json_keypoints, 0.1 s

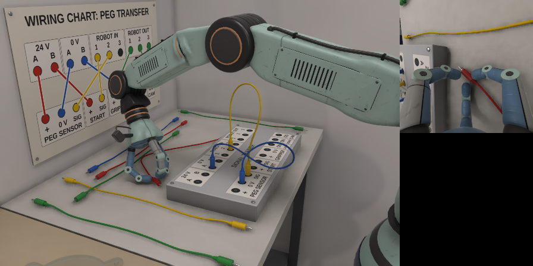R 517 -96 12, -46 34 -82, 66 -49 -57, 22, tips 0 -19 133, 16 10 133, -17 9 132. Base. Camera 139 612 436, 33 -87 -36, -94 -35 -1
{"arm": {"points": [571.7, -137.3, 110.5, 503.1, -85.8, 24.1, 531.1, -106.4, -0.1], "thumb": [0.0, -19.4, 132.7], "index": [16.5, 9.6, 132.5], "middle": [-16.7, 9.3, 132.4]}, "base": [0.0, 0.0, 0.000]}

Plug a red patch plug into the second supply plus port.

{"arm": {"points": [571.8, -137.2, 103.0, 503.2, -85.7, 16.6, 531.2, -106.3, -7.6], "thumb": [0.0, -19.6, 132.8], "index": [16.6, 9.7, 132.4], "middle": [-16.8, 9.3, 132.4]}}
